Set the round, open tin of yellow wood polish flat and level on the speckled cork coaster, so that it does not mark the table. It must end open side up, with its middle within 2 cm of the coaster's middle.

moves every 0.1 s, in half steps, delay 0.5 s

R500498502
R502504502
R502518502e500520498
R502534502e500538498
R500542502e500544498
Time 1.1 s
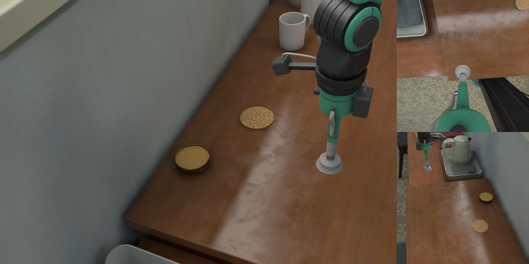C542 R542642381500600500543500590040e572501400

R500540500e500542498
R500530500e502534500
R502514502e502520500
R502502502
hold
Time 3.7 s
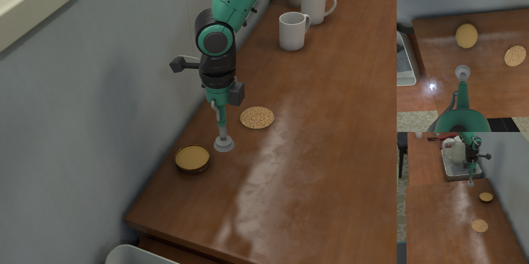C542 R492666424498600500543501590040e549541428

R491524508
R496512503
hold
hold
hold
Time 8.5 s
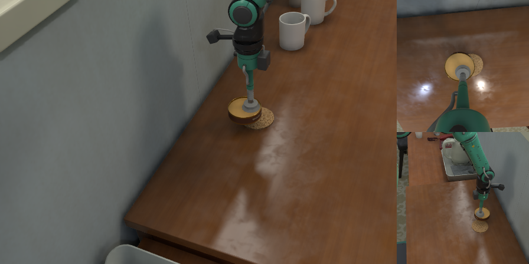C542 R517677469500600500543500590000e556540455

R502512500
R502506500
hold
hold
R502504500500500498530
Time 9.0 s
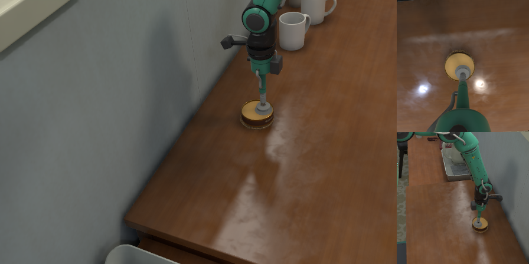C542 R522686473501600500543500590000e556546458

R502502500
R502500500
R502498500
R502494500
R502490500
R504476499
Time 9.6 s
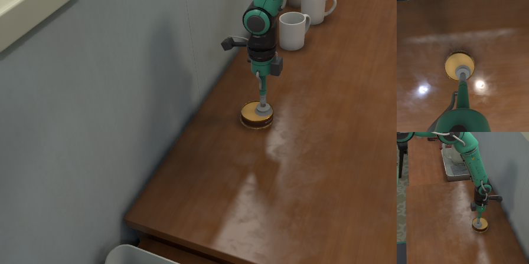C542 R522686473500600500543500590000e556547459

R502458502
R502436502
R502420502
R502418500
R502428500
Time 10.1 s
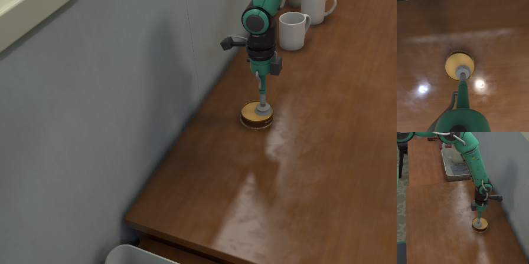C542 R522685473501600500543500590040e556544458

R504446499
R502462502
R502478502
hold
hold
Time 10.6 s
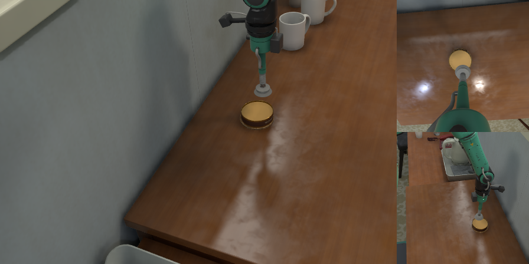C542 R522666473501600500543500590040e561528456

hold
hold
hold
hold
hold
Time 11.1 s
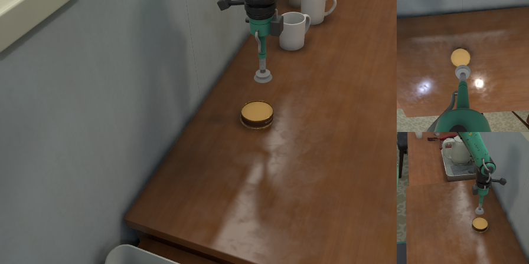C542 R522659473501600500543500590040e563524456

hold
hold
hold
hold
hold
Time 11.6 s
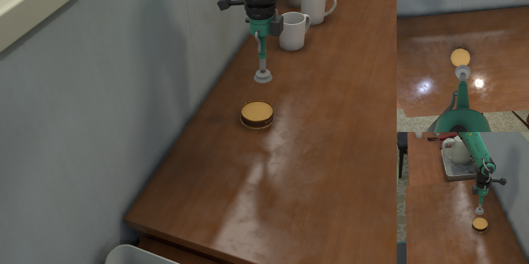C542 R522659473501600500543500590040e563524456

hold
hold
hold
hold
hold
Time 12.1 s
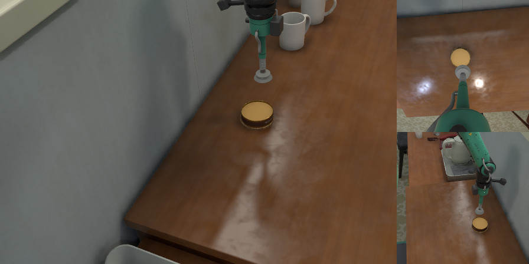C542 R522659473501600500543500590040e563524456

done
